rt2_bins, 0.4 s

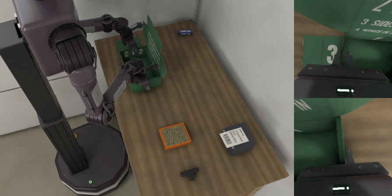R 412 -44 21, 30 -3 -95, -14 -99 -1, 18. L 456 195 75, 35 -5 -94, -14 -99 0, 16. Base. Camera 8 -861 1235, 25 51 -82, 90 -44 0

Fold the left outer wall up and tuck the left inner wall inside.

0 128 128 128 128 128 128 214 129 171 149 131 148 128 254 128 128 128
